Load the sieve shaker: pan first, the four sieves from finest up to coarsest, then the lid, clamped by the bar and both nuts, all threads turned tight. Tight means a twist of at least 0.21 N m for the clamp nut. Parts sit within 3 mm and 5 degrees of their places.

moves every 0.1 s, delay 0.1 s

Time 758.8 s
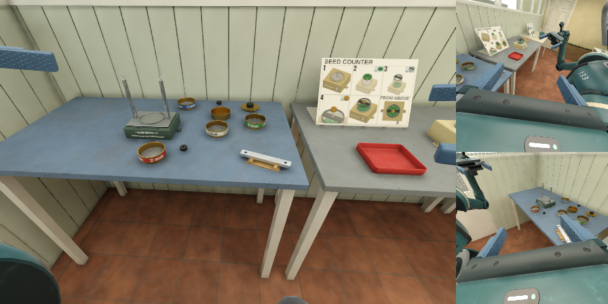C538 R560526306419523554550481584110e609584253 L450514302596516524524503403110e387579285 E516538

hold
E490501
E465503
E435505
E416507
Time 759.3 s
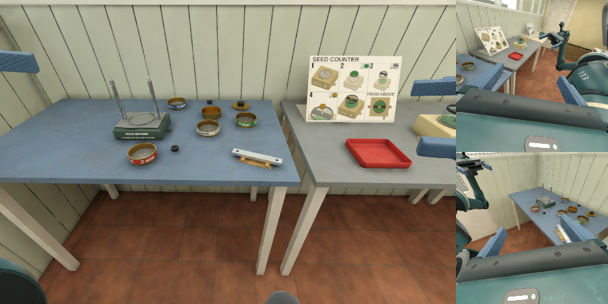C538 R550526313413523543540481590110e605584266 L442514296592516535536503407110e381579271 E509539

E418506
E442505
hold
hold
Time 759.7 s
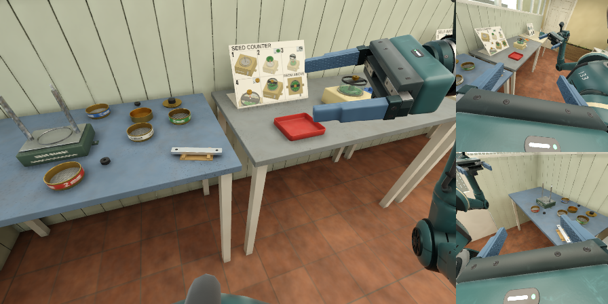C540 R524525325404523516512481597110e591583296 L426513277578516561561503421110e375578236 E492540

hold
hold
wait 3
B501501500
B504504501
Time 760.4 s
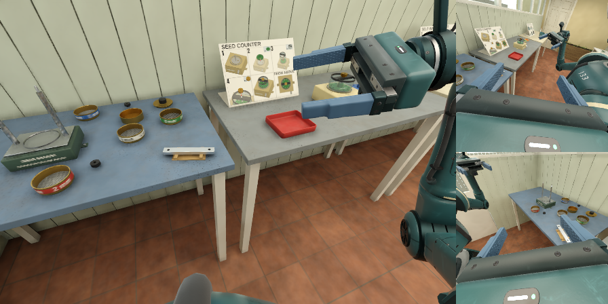C540 R524525325404523516511481597110e590583297 L426513276577516561562503421110e374578235 E492540

B508508503
B511512504
B514515505
B517518506
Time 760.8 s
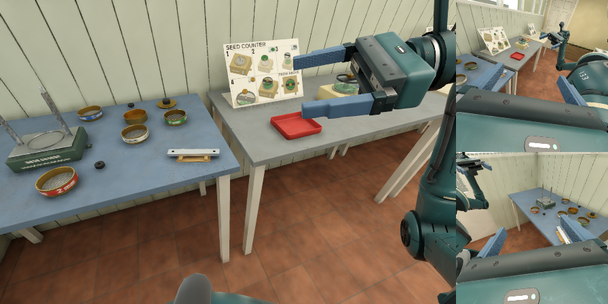C540 R524525325404523516511481597110e591583296 L426513276577516561562503421110e376578235 E492540

B520521507
B522524508
B525526509
B527529509
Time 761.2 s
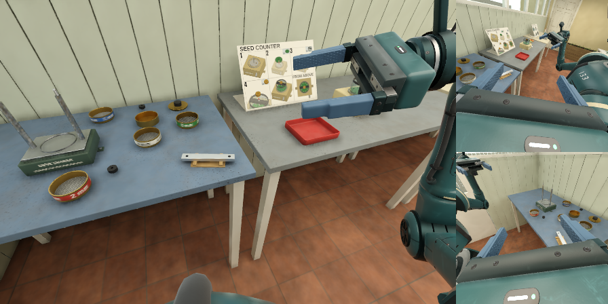C540 R524525325404523516511481597110e590583297 L426513276577516561562503421110e375578235 E492540

B530532510
B531533511
B533535511
B534536512
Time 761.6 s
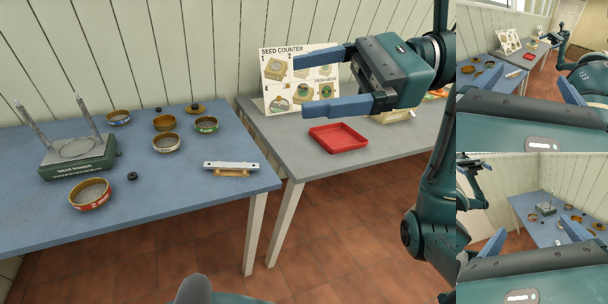C540 R524525325404523516511481597110e593583295 L426513276577516561562503421110e377578234 E492540

B535537512
B536539513
B536539513
B536539513
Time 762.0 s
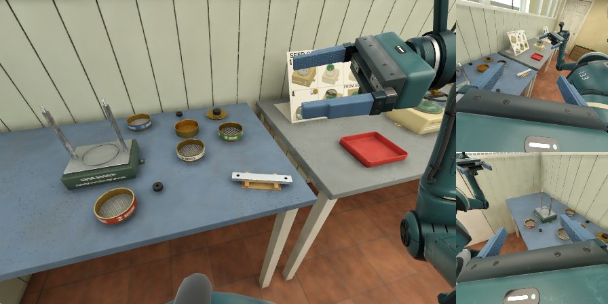C540 R524525325404523516511481598110e590583296 L426513276577516561562503421110e375578235 E492540

B537539512
B537538512
B535537512
B534536512
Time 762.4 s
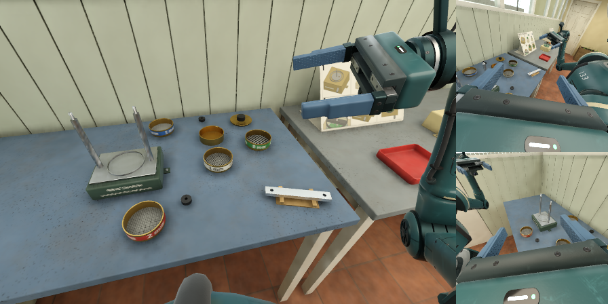C540 R524526325404523516511481598110e593583294 L426513276577516561562503421110e377578234 E492540

B533535512
B531534511
B529532510
B527529509
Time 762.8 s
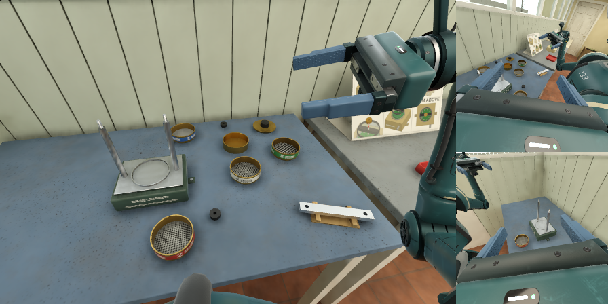C540 R524525325404523516511481598110e590583296 L426513276577516561562503421110e375578235 E492540

B525526509
B522523508
B519520507
B517518506
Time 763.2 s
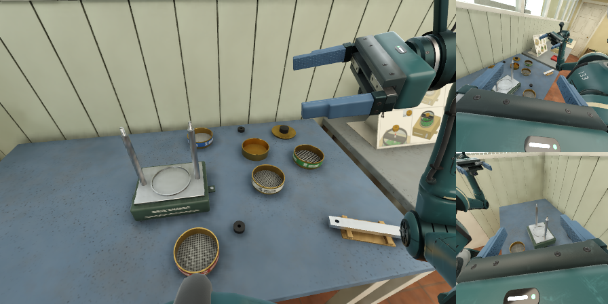C540 R524525325404523516511481598110e590583296 L426513276577516561562503421110e375578235 E492540

B514514505
B510511503
B507507502
B504504501
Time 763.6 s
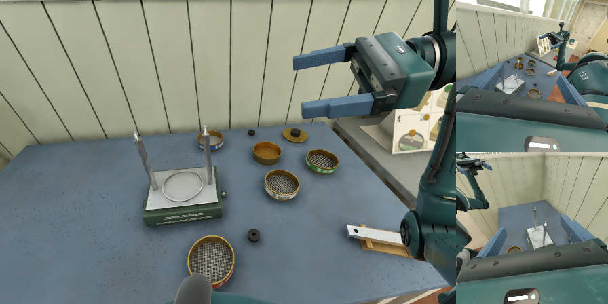C540 R524525325404523516511481597110e591583296 L426513276577516561562503421110e375578235 E492540

hold
hold
hold
R500497495499498502500
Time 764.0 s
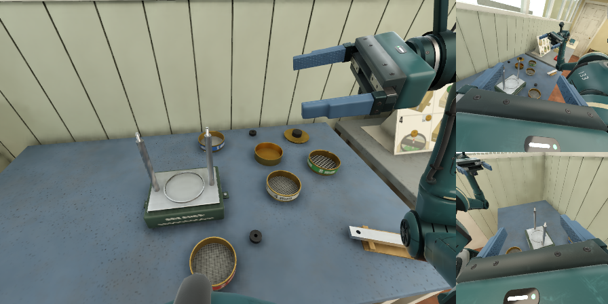C540 R524525325404523515511481598110e590583297 L426513276577516561562503421110e375578235 E492540

R500494490497496504500
R500490484495494507500
R501486480494492509500
R502482476493490511500
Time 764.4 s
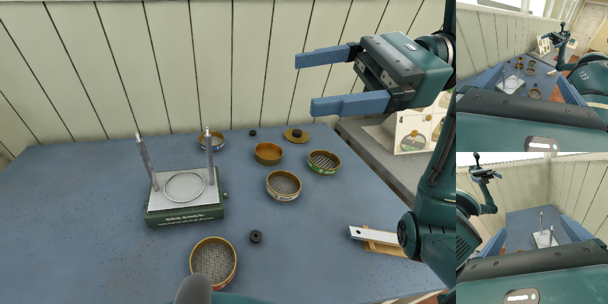C540 R524520318401513504503490599110e588585297 L426513276577516561562503421110e375578235 E492540

R503479474492489512500
R505477472491488513500
R508476473491488513500
R510475474491488513500e486504504
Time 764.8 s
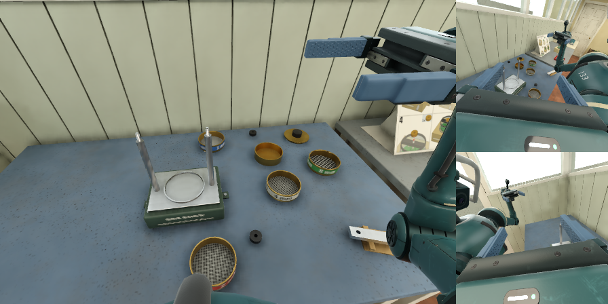C540 R526511307401495489489500599110e584587297 L426513276577516561562503421110e375578235 E492540

R511474475491488513500
R512472477492488513500
R514471478492489513500
R516471480491489514500
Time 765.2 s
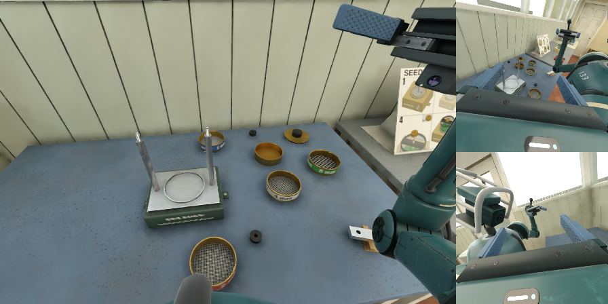C540 R533498296408471473469510595110e579587299 L426513276577516561562503421110e375578235 E492540

R517471482491489514500
R518470485491490514500
R519470487491491514500
R521470490491491515500e487498506
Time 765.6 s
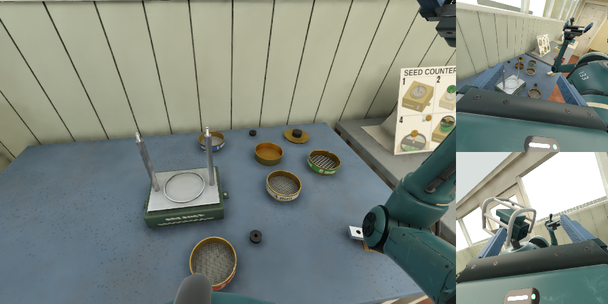C540 R540486290420451466454513588110e576587301 L426513276577516561562503421110e375578235 E492540

R522470493491492516500e486498506
R522470497491494516500
R521471502491495516500
R521472508490497517500
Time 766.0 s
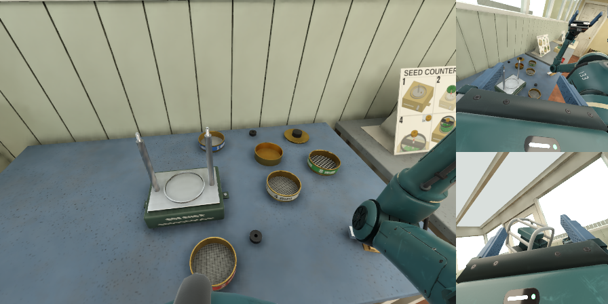C540 R549473289438429467443513581110e571586304 L426513276577516561562503421110e375578235 E492540

R519473513489500516500
R517476519488503515500
R514479525488506514500
R508484532487509512500
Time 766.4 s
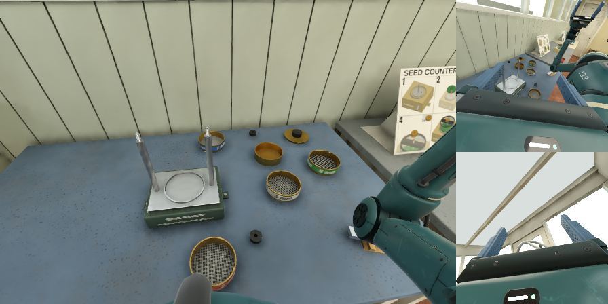C540 R557463297455413482443513581110e573585304 L426513276577516561562503421110e375578235 E492540

R504488536487511509500
R500493539487512506500
R496498542487514504500
R493502541487514501500
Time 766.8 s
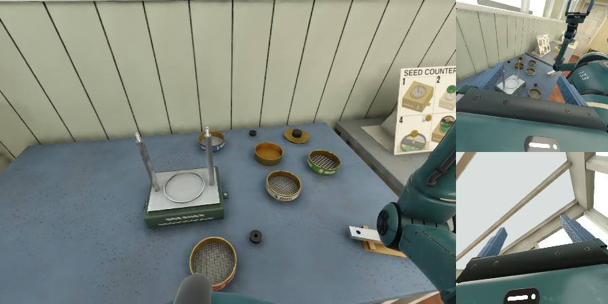C540 R557459314463407508457524587110e587583299 L426513276577516561562503421110e375578235 E492540

R491506539488513499500
R489510540488513497500
R487513542488514495500
R487516543488514493500
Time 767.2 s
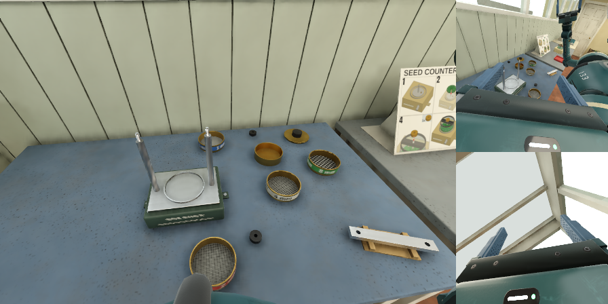C540 R552463331463413531476541588110e614567286 L426513276577516561562503421110e375578235 E492540

R486519541488514492500
R485522541488513491500
R484524539488512490500
R483527537488511488500
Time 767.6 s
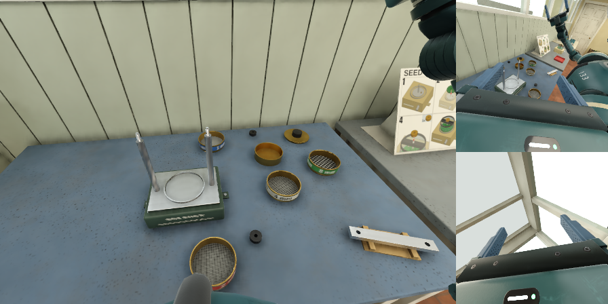C540 R545472349460425553500558582110e620553284 L426513276577516561562503421110e375578235 E492540

R483529535489511487500
R483532533489510487500
R483534532489509486500
R484536530489508486500
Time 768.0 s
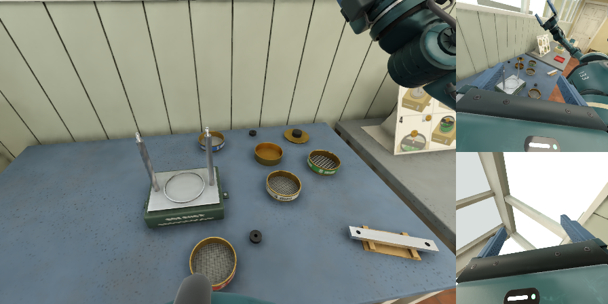C540 R538486364457443570524568569110e619546287 L426513276577516561562503421110e375578235 E492540

R485538528489507486500
R486540526490507485500
R486541524490506484500
R488542522490506484500
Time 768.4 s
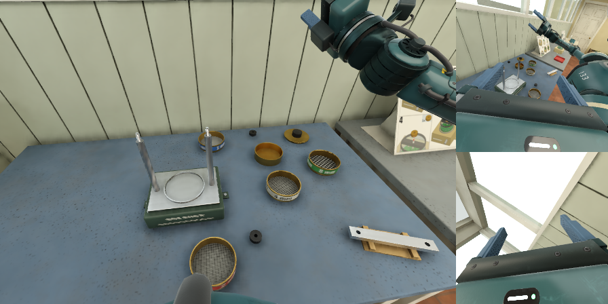C540 R532503376455465582546570555110e617543290 L426513276577516561562503421110e375578235 E492540

R490544521490506484500
R491547519489505484500
R492548517489504484500e493491509
R494548515489504484500e494490509
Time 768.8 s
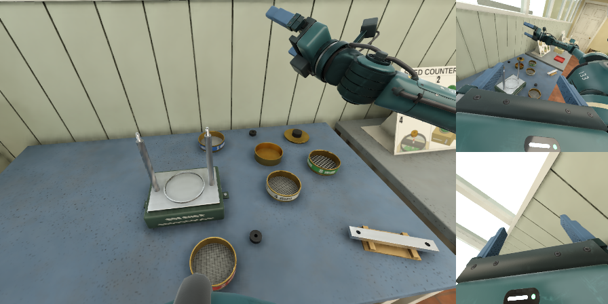C540 R528523384456490589566564540110e614540294 L426514276577516561562503421110e375578235 E492540

R495549513489503484500
R497550510490503484500
R499550508490502484500
R501550506489502484500
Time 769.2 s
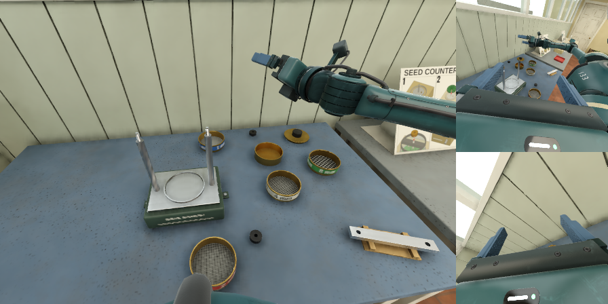C540 R526545389460514591582551528110e611538298 L426513276577516561562503421110e375578235 E492540

R502551504489502484500
R504551502489502484500
R505551500489501484500
R507550498489501485500e492496508 Le500500499
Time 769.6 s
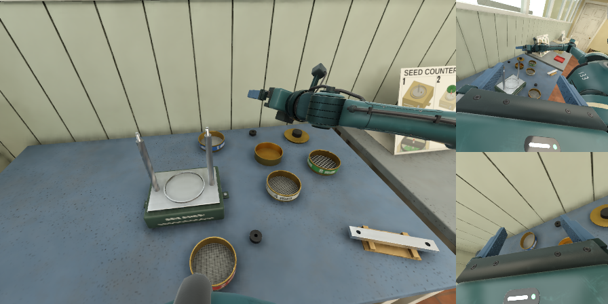C540 R527567390469538587592533519110e608538301 L426513276577516561562503421110e375578235 E492540

R509550496488501485500
R511549494488500485500
R512548492489500485500
R512542491490500486500
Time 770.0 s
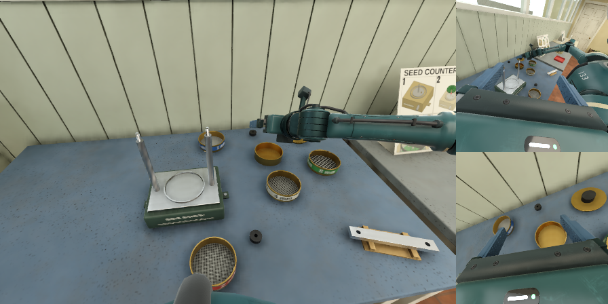C540 R532591387482560578598512514110e604537304 L426513276577516561562503421110e374578235 E492540

R511535491491500489500
R510527492493500491500
R508522494494500493500
R505514496496500496500
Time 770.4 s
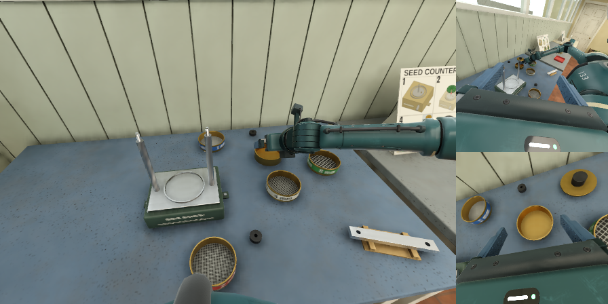C540 R536602384489569572599501514110e602538306 L426513276577516561562503421110e374578235 E492540

hold
hold
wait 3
R499499501
hold
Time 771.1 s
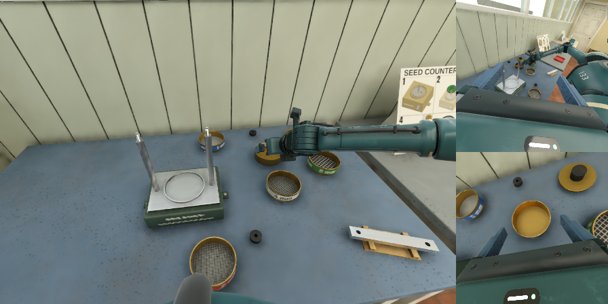C540 R537603384490570571599501514110e602539306 L426513276577516561562503421110e375578235 E492540

hold
hold
R499504502
R498509505500500499500
R496514509
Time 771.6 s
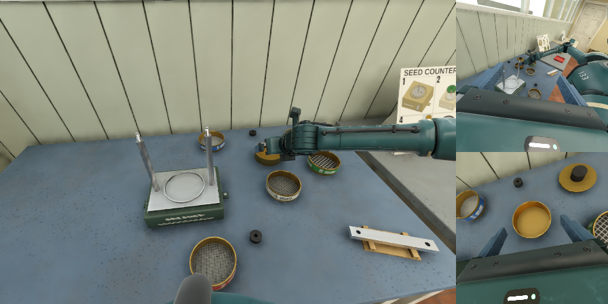C540 R536604385490570571599500514110e600539307 L426513276577516561562503421110e374578235 E492540

R495518512
R497518513
R498516512
R498512510
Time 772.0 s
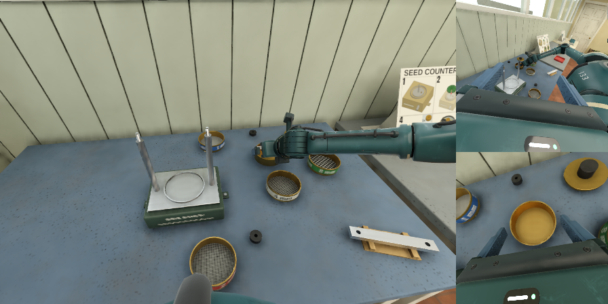C540 R535612390490570571599500514110e595543311 L426513276577516561562503421110e375578235 E492540

R499509507
hold
R500501501
hold
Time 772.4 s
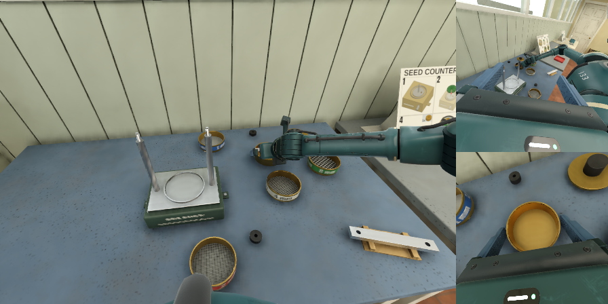C540 R534615392490570571599500514110e594545311 L426513276577516561562503421110e374578235 E492540

hold
R500500500500500500475
hold
hold
hold
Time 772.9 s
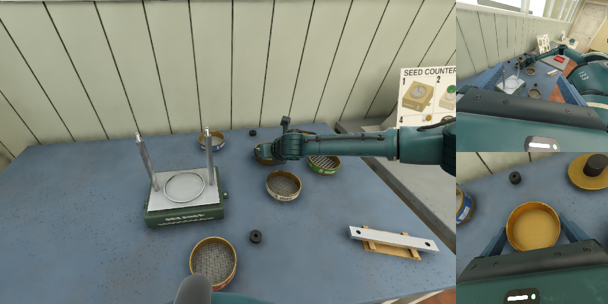C540 R534615392490570571599500514099e594545311 L426513276577516561562503421110e375578235 E492540

hold
hold
R501494500
R500487499
R497482493
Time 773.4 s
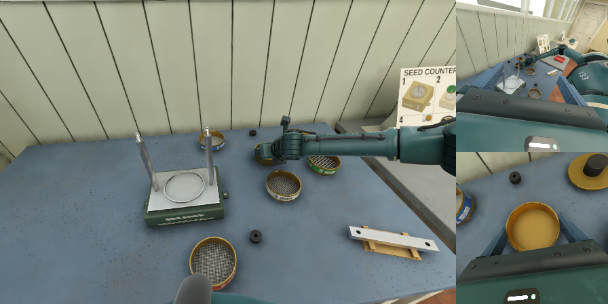C540 R534613392490570571599500514099e594543311 L426513276577516561562503421110e374578235 E492540

R494481485
R489478474
R486476465e507487496
R483477460e505486496
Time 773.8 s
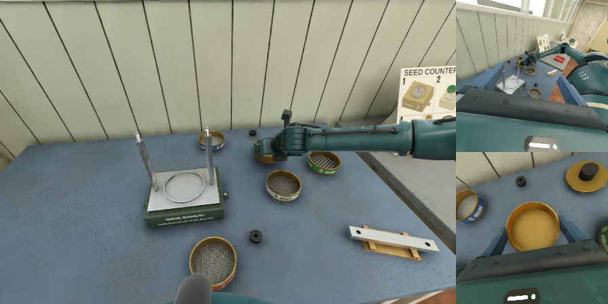C540 R530603381490570571599500514099e598539309 L426513276577516561562503421110e375578235 E492540

R481479457
R480481456
R478482455
R477485454
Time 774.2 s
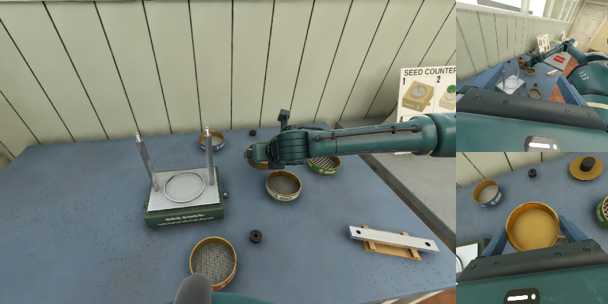C540 R522595365490569571599500514099e598535309 L426513276577516561562503421110e374578235 E492540

R476487455
R473490456
R471492456
R468495458
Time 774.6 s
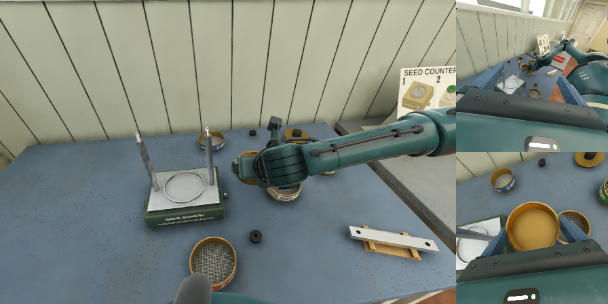C540 R511590345490570571599500514099e588534315 L426513276577516561562503421110e374578235 E492540

R465499461
R460503468501500500500
R456507475e439507513
R453509487
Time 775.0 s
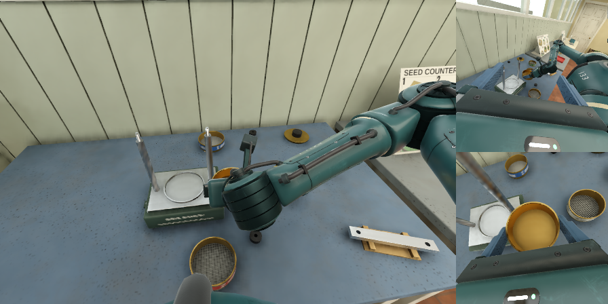C540 R495590329490569572599500514099e564537322 L426513276577516561562503421110e374578235 E492540

R452510498
R456509509
R463507515500499500500
R475503514
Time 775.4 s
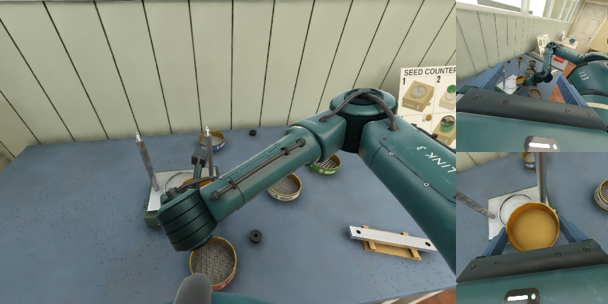C540 R474594331491570571599499513099e546540322 L426513276577516561562503421110e374578235 E492540

R485501510
R494500506
hold
hold
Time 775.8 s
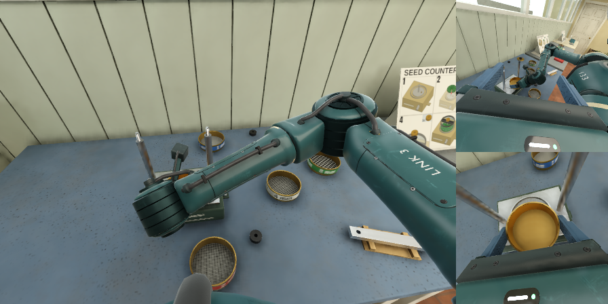C540 R470595333490570571599500514099e543541322 L426513276577516561562503421110e374578235 E492540

hold
R499501505
R498502511
R497503516
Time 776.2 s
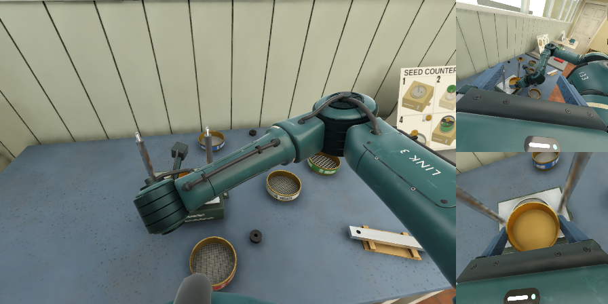C540 R469595336491569571599499514099e544541322 L426513276577516561562503421110e374578235 E492540

R496503518499499500500
R496504517
R497504515
R498505509
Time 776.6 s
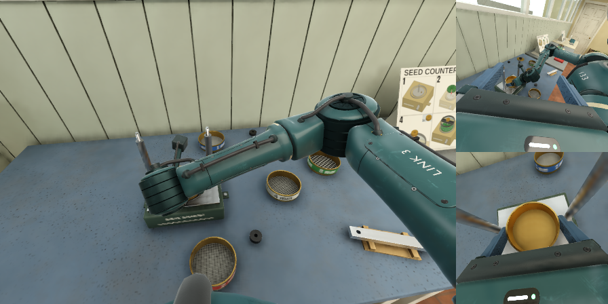C540 R468597343490570571599499515099e544541322 L426513276577516561562503421110e374578235 E492540

R499505503
R500506500
R500506500
hold
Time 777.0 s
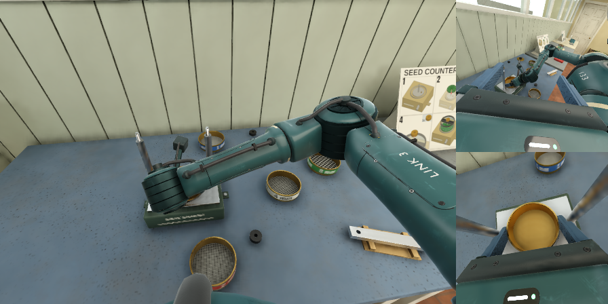C540 R467600344490570571599500515097e544543322 L426513276577516561562503421110e374578235 E492540

R500501500
hold
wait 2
R500500500500500500510
R500500500500500500507
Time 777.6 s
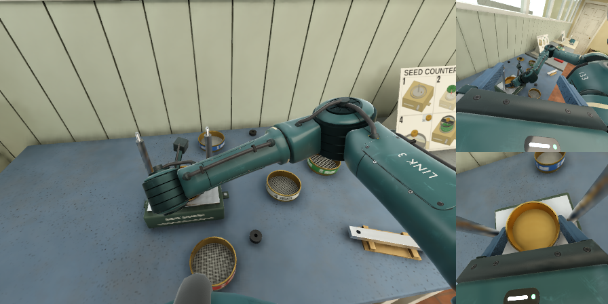C540 R467600344490570571599500515100e544543322 L426513276577516561562503421110e374578235 E492540

hold
hold
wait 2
R501495495
R502489490
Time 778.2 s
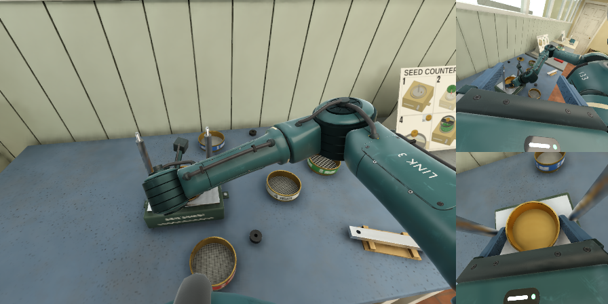C540 R468598342490570571599500515104e544542322 L426513276577516561562503421110e374578235 E492540

R503484484
R503480480500500500505
R506475481500499500500
R510471485
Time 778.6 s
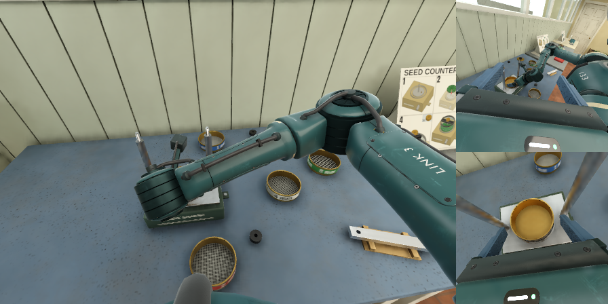C540 R469590336489570571599500516109e545538322 L426513276577516561562503421110e374578235 E492540

R517467495499498501500
R522462506499497501500
R525462516498497501500
R526464524498497502500
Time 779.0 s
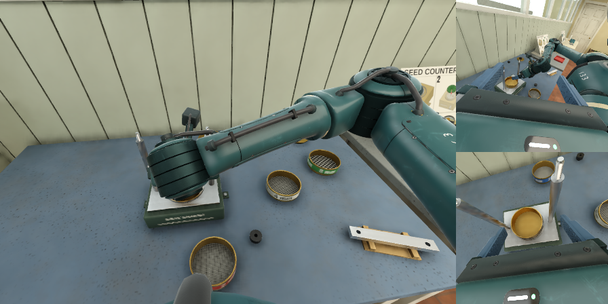C540 R480572339484571568598502520109e558530322 L426513276577516561562503421110e374578235 E492540

R524468531498496502500
R522472535499496502500
R519476540499496502500
R515482544499495503500
